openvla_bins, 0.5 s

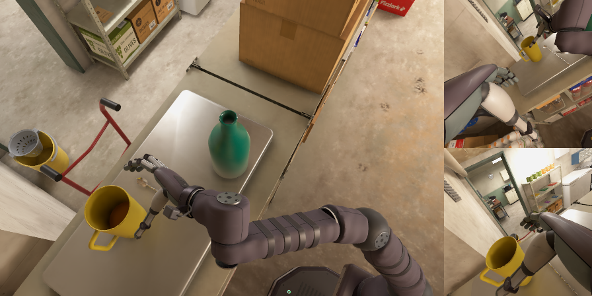R -204 119 647, -82 42 40, -25 -88 41, 114, tips 15 -37 130, 21 122 133, 4 122 133, -13 123 129, -29 120 112. L 1 374 418, 4 42 91, 86 44 -24, 114, tips 15 24 137, 21 -109 141, 4 -109 140, -13 -110 136, -28 -111 118. Camera 2123, -4 -42 -91

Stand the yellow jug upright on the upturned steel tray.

118 130 130 128 129 127 255 128 128 128 128 128 128 128 128 128 128 128 128 128 128 128 128 128 128 128 128 128 255 128 128 128 128 128 128 128 128 128 128 128 128 128 128 128
